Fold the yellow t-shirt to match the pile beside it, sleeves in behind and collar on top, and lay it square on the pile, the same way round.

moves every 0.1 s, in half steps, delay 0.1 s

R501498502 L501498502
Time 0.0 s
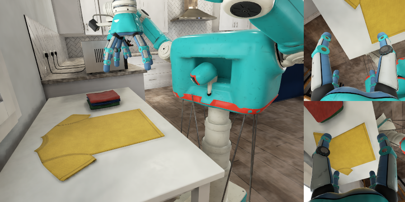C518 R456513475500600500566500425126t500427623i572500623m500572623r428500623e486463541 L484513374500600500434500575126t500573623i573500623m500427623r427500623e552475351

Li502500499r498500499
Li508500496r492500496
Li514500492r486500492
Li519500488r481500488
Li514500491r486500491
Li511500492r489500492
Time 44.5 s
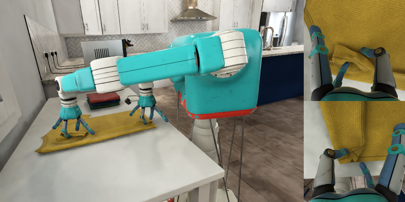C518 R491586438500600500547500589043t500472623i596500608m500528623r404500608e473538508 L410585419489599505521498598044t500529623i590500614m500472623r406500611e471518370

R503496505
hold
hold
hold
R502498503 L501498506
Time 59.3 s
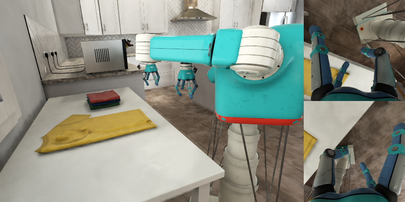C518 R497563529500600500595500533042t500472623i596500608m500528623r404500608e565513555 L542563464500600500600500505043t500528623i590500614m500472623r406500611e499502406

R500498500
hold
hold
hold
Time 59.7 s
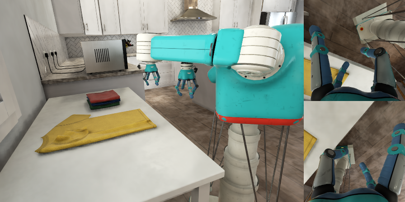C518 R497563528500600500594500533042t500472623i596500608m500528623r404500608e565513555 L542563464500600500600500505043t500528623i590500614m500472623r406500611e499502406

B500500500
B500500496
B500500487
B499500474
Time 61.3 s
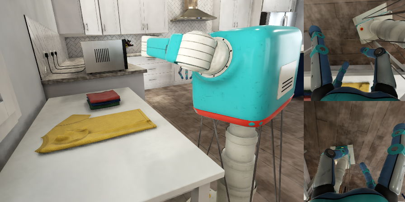C518 R563563561500600500598500479042t500472623i596500608m500528623r404500608e634513548 L568563482500600500588500453043t500528623i590500614m500472623r406500611e501502455

B498472454
B498470465
R496498497 B497468474
B497466486
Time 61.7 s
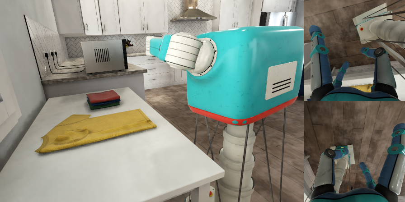C518 R582563564500600500594500465042t500472623i596500608m500528623r404500608e651513540 L576563485500600500580500440043t500528623i590500614m500472623r406500611e505502468

hold
R501496497 B501465500
B510465502
B520464513
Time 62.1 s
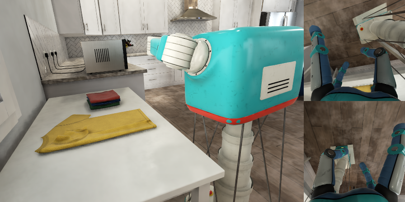C518 R588562564500600500592500460042t500472623i596500608m500528623r404500608e655513539 L578563486500600500577500436043t500528623i590500614m500472623r406500611e506502473

R494502506 L494500506 B528465519
B537466521
B545467522
B551468523
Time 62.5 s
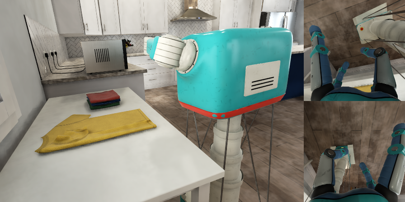C518 R583563577500600500591500459042t500472623i596500608m500528623r404500608e650513550 L572563499500600500576500435043t500528623i590500614m500472623r406500611e500502487

B557469523
B562470523
B564472523
B565473523
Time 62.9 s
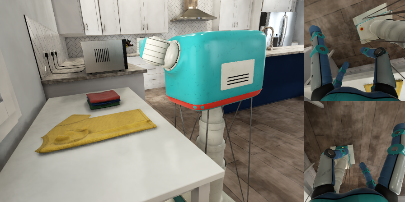C518 R572563600500600500591500459042t500472623i596500608m500528623r404500608e639513573 L560563522500600500576500435043t500528623i590500614m500472623r406500611e489502510

B565474524
B563475524
B559476524
R501496497 B555477524
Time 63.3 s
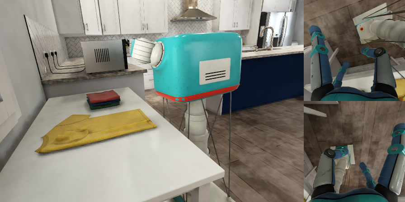C518 R560563623500600500591500459042t500472623i596500608m500528623r404500608e625513599 L548563545500600500576500435043t500528623i590500614m500472623r406500611e475502536

B549478524
B541479525
B533479525
B524480525
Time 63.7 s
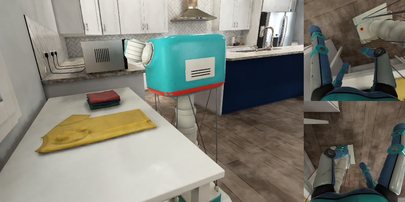C518 R548563647500600499591500459042t500472623i596500608m500528623r404500608e615513619 L537563569500600500576500435043t500528623i590500614m500472623r406500611e465502556

B515480525
hold
B499480528
B497482516
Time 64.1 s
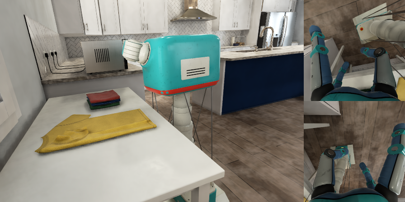C518 R541563654500600499592500461042t500472623i596500608m500528623r404500608e608513628 L532563575500600500578500437043t500528623i590500614m500472623r406500611e460502561

B497483513
B497483519
B497484524
L499498498 B497485529
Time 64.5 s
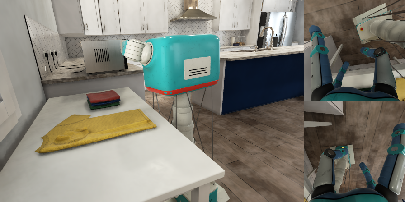C518 R533563654500600500594500467042t500472623i596500608m500528623r404500608e602513632 L529563575500600500581500442043t500528623i590500614m500472623r406500611e458502556

B497486535
R499498498 B498488540
L499498498 B498489545
B497491553
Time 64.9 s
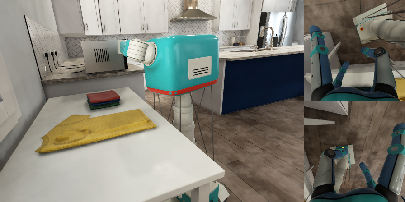C518 R519563652500600500597500477042t500472623i596500608m500528623r404500608e590513638 L523563573500600500587500451043t500528623i590500614m500472623r406500611e455502548

R499496498 B498493557
R499496498 B498495558
B498497564
R499498498 B499499569
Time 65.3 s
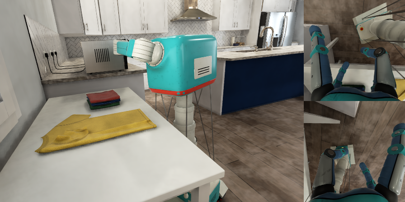C518 R497563647500600500600500493042t500472623i596500608m500528623r404500608e569513644 L514563569500600500594500466043t500528623i590500614m500472623r406500611e451502533

B500502571
B500504575
L499498498 B500506578
B501509580
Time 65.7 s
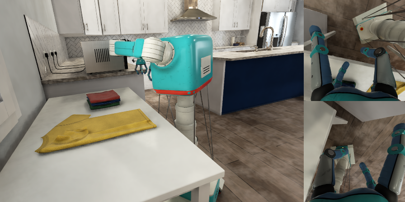C518 R470563634500600500599500515042t500472623i596500608m500528623r404500608e541513648 L503563563500600500599500487043t500528623i590500614m500472623r406500611e450502514

R499498498 B501512581
B501514580
B501517580
B501521579
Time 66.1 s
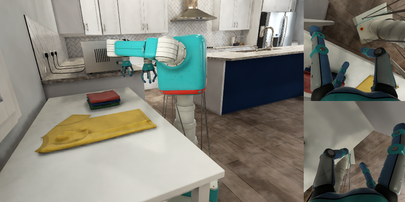C518 R442563614500600500592500539042t500472623i596500608m500528623r404500608e507514645 L492563552500600500599500512043t500528623i590500614m500472623r406500611e452502492

B501524577
B501527574
B500530571
B499533568
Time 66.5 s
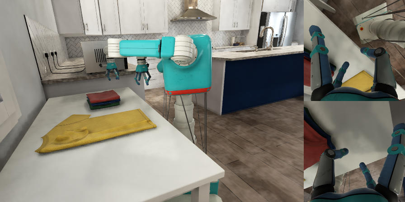C518 R420563589500600500580500559042t500472623i596500608m500528623r404500608e472513632 L483563541500600500594500535043t500528623i590500614m500472623r406500611e459502470

R503496501 B499536568
B499539566
L499498498 B499542561
B499545555
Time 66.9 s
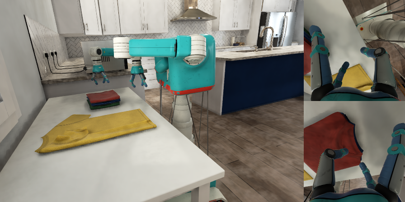C518 R403563558500600500563500577042t500472623i596500608m500528623r404500608e443513613 L476563527500600500582500557043t500528623i590500614m500472623r406500611e470502452

B498548548
B498551545
B497554545
B498556541
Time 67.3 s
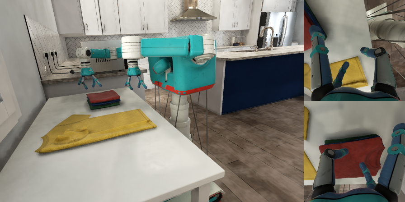C518 R393563525500600500543500590042t500472623i596500608m500528623r404500608e422513591 L471563512500600500566500575043t500528623i590500614m500472623r406500611e482502440

B499557550
L504496500 B500559556
B503560546
B504561546
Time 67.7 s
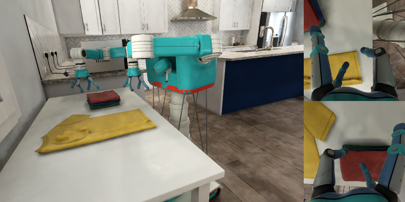C518 R393563507500600500531500595042t500472623i596500608m500528623r404500608e413513577 L472563504500600500557500582043t500528623i590500614m500472623r406500611e492502434

B507563528
R500500500 B508565509
B506566502
R503496505 L503496505 B505568495
